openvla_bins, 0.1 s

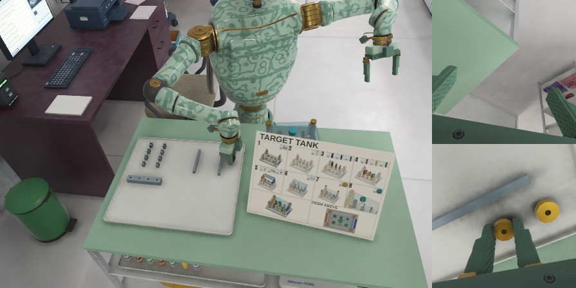R 62 61 1355, 9 68 73, 38 -70 61, 22. L 638 -265 1310, 18 89 41, 96 -26 14, 110. Base. Camera 1056, -8 -68 -73

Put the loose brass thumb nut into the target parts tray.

128 129 129 128 128 128 0 128 128 128 128 128 128 255 128 128 128
